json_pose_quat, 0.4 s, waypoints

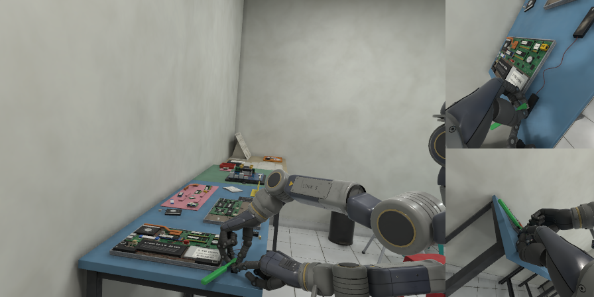R 506 -179 -13, 46 -44 -77, 78 -21 59, 0, tips 32 79 92, 29 109 122, 5 40 64, -10 37 59, -22 37 54. L 572 -217 27, 3 23 -97, -96 29 4, 7, tips 16 -33 125, 27 -54 125, 5 -56 125, -10 -43 56, -22 -42 51. Base. Camera 487 541 404, 17 -98 -11, -98 -18 7
{"right": {"position": [0.506, -0.179, -0.013], "rotation": [0.331, 0.775, 0.534, 0.068], "gripper": 0.000, "thumb": [0.032, 0.079, 0.092], "index": [0.029, 0.109, 0.122], "middle": [0.005, 0.040, 0.064], "ring": [-0.010, 0.037, 0.059], "little": [-0.022, 0.037, 0.054]}, "left": {"position": [0.572, -0.217, 0.027], "rotation": [0.080, -0.589, 0.800, 0.087], "gripper": 0.007, "thumb": [0.016, -0.033, 0.125], "index": [0.027, -0.054, 0.125], "middle": [0.005, -0.056, 0.125], "ring": [-0.010, -0.043, 0.056], "little": [-0.022, -0.042, 0.051]}, "base": [0.000, 0.000, 0.000]}

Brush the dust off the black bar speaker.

{"right": {"position": [0.506, -0.180, -0.021], "rotation": [0.330, 0.774, 0.536, 0.062], "thumb": [0.034, 0.070, 0.101], "index": [0.029, 0.110, 0.121], "ring": [-0.010, 0.038, 0.060], "little": [-0.022, 0.038, 0.054]}, "left": {"position": [0.571, -0.230, 0.025], "rotation": [0.080, -0.588, 0.800, 0.090], "gripper": 0.000, "thumb": [0.022, -0.066, 0.111], "index": [0.019, -0.036, 0.116], "middle": [0.005, -0.043, 0.118]}}
